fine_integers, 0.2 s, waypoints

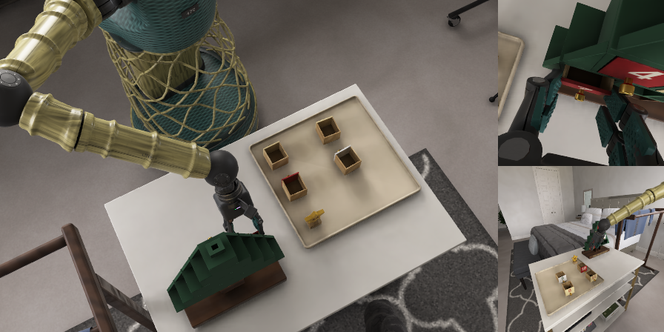R 811 -276 125, 43 -7 -90, -19 -98 -1, 53. Base. Camera 1206 -472 1491, -36 21 -91, 62 78 -6
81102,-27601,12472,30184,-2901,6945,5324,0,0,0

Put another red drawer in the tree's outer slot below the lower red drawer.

81120,-27642,12435,30186,-2900,6952,6824,10,0,4
